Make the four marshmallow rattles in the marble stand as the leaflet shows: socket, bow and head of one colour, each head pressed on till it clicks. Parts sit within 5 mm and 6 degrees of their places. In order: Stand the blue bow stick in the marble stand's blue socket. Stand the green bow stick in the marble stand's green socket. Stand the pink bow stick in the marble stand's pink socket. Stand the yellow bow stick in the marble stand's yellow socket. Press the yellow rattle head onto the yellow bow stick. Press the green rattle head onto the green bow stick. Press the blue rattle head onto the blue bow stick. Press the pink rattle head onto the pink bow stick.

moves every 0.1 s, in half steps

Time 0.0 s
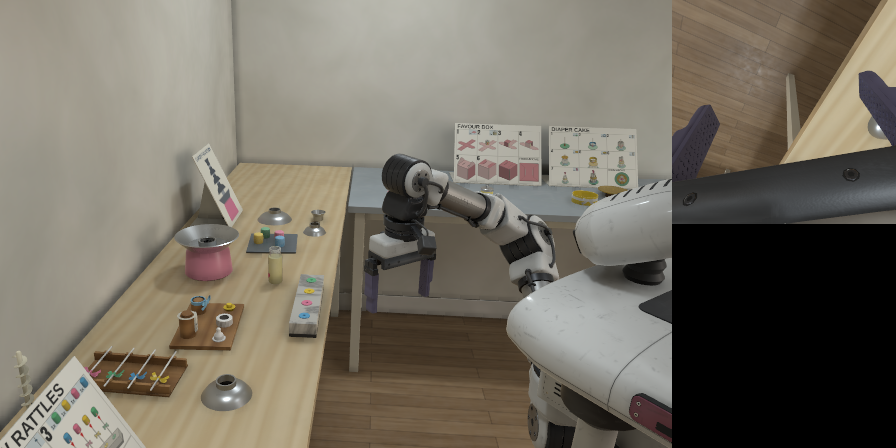C520 R531618486500600500417500444110e598604526

hold
R500496500
R500484500e500484500
R500470500e500468500
R501458498e500458500
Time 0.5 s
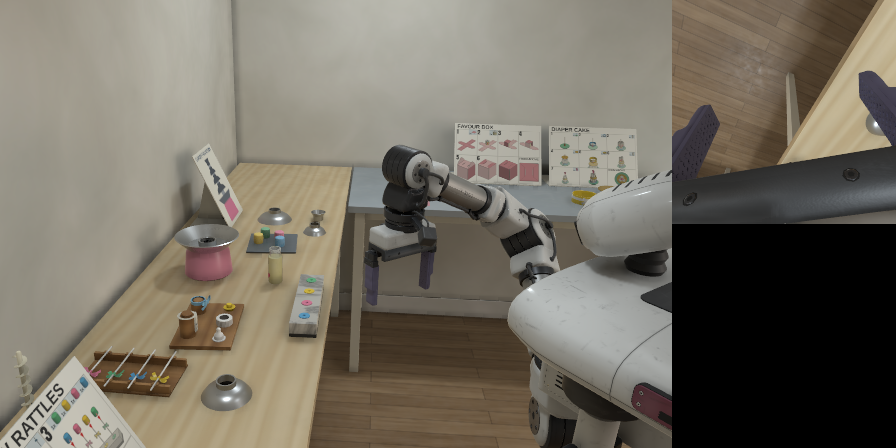C520 R531613486500600500417500444110e598600526

R500450500e498456499
R500450500e497454498
R500454500e498456499
R500458500e500458500
R500458500e500458500
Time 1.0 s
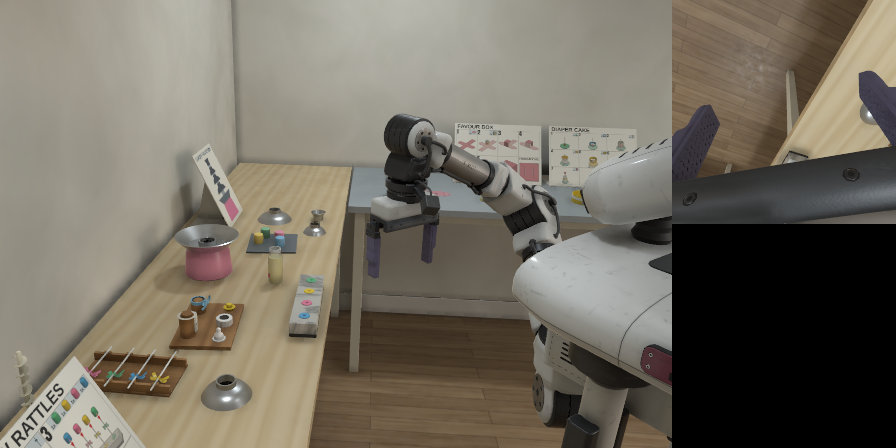C520 R531600486500600500417500444110e598588526

R500458500e500458500
R500460500e500458500
R500460500e500458500
R500462500e502460501
R500470500e502464504
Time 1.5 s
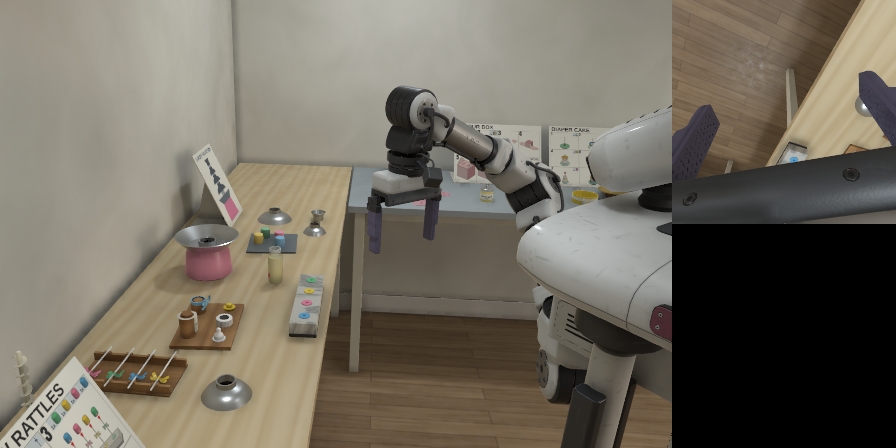C520 R531589486500600500417500444110e598577526

R500484500e502476504
hold
hold
hold
R500498500
hold
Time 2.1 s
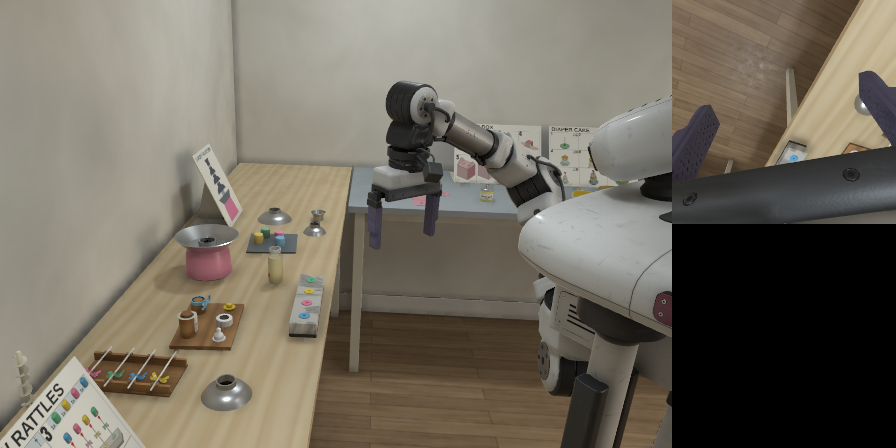C520 R531588486500600500417500444110e598574527

B503500502
B511500506
B522500511
B533499516
B543499521
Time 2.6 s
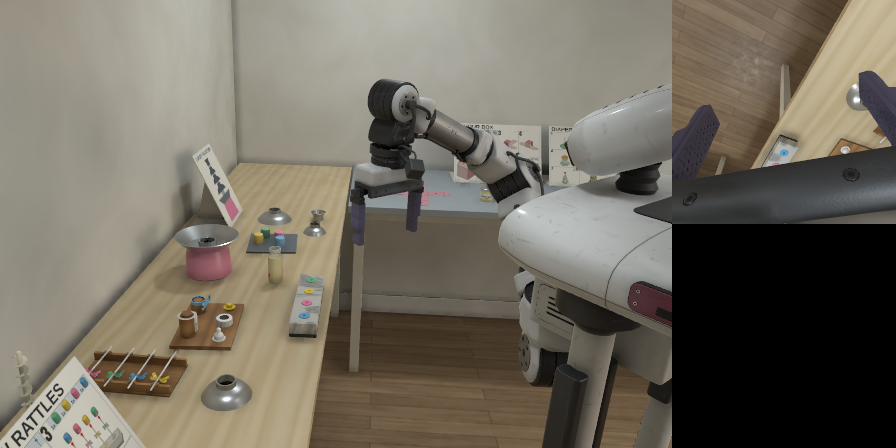C520 R522588491500600500420500440110e590574532

B552500526
B558500530
B562500532
B565500533
B566500533
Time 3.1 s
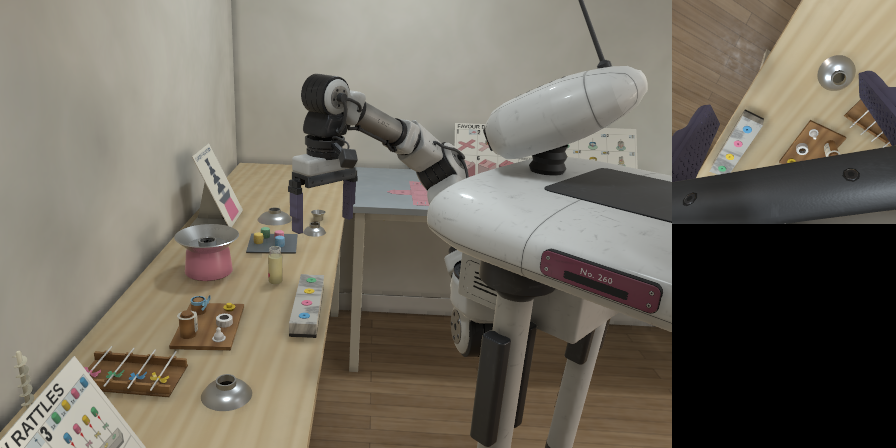C520 R493588504500600500427500431110e557574553

B565500533
B562500532
B557500529
B551500526
B543500522
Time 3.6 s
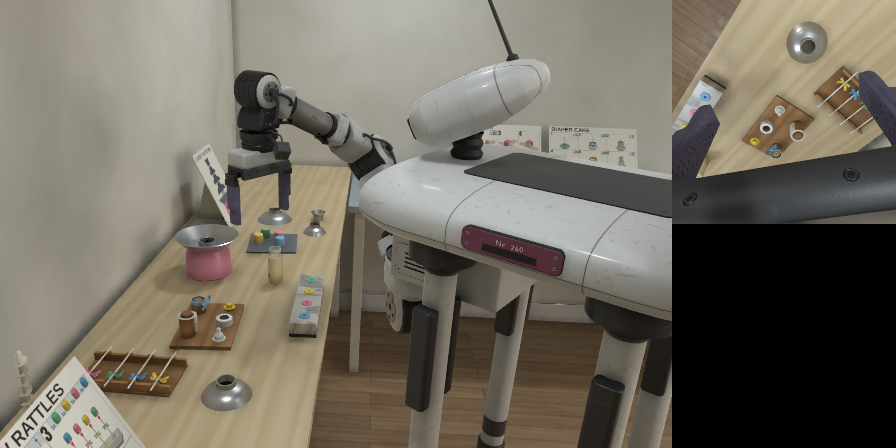C520 R464588513500600500435500424110e521574569

B533500517
B523500512
B512500506
hold
hold
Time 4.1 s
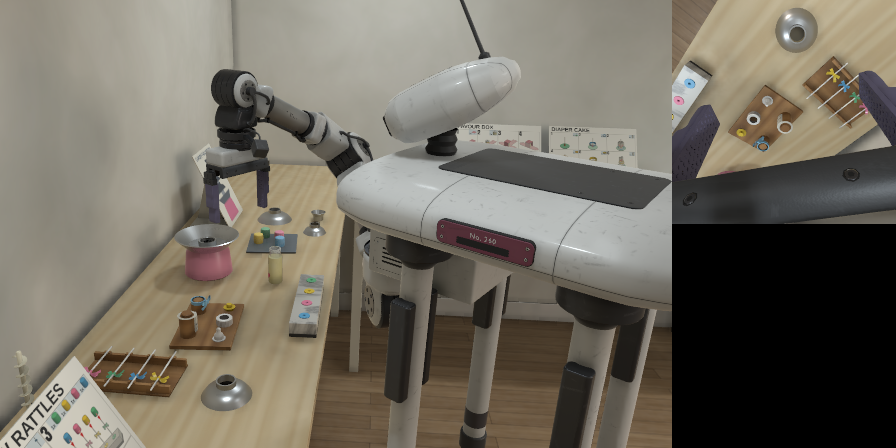C520 R456588515500600500438500422110e508574574

hold
hold
hold
R490514500500504500460
R479530501498512499460
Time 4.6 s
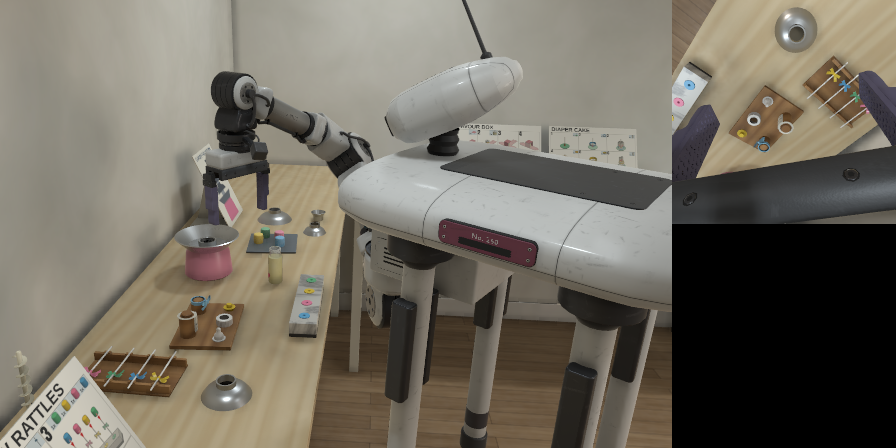C520 R455590515500600500436500423110e508574574

R464546500494532495460
R457556499491554493500e488514506
R460552499489566491460e487520510
R466546498488570493471e489528514
R470540496485572496500e496530518
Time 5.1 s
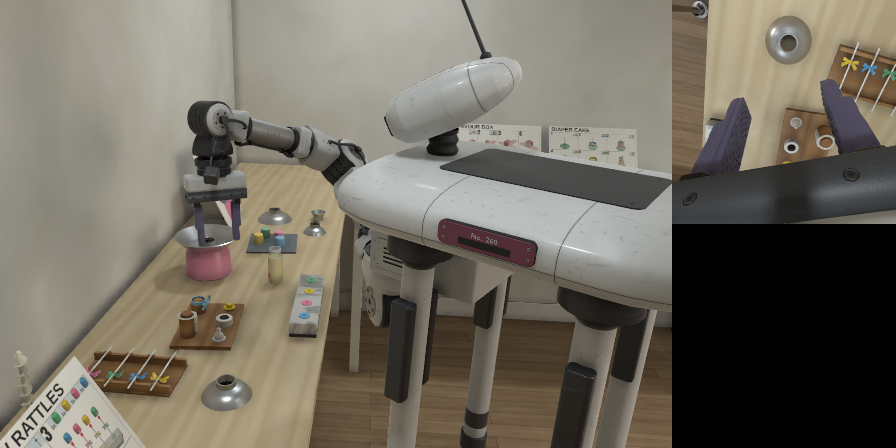C520 R444603515504599488405500468055e505578576

R470538496484572498500e498536522
R468536498486574499500e504532521
R466536498484574500500e505536522
R466536498485572503500e508536522
R467538500485572506500e504546524
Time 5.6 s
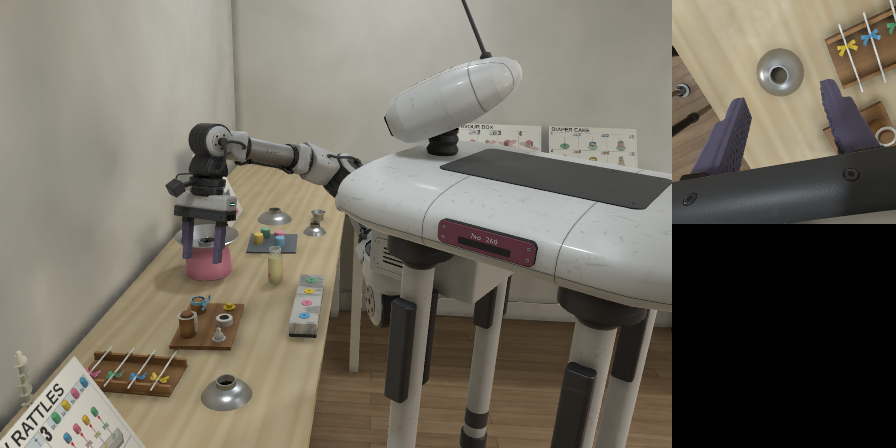C520 R435614514490596476407500536055e506588581

R466538501487572507500e514532518
R463536501488572508500e527506511
R465536503488572511500e520512511
R465536503490572513500e514510508
R464536507492572514500e510500503
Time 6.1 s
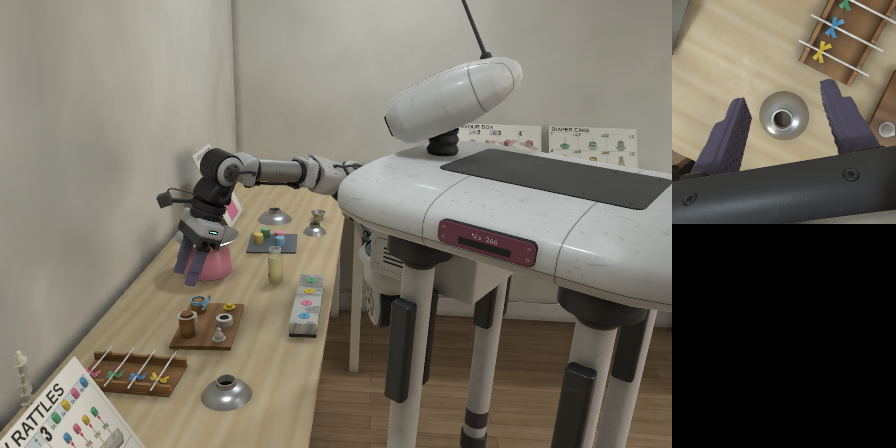C520 R425624515465592481451500587055e510593585

R464536507493574515500e498498499
R467536507496574515500e480506497
R467536510498572516500e466506491
R468536511500572516500e453504486
R468536511502572514500e431518481
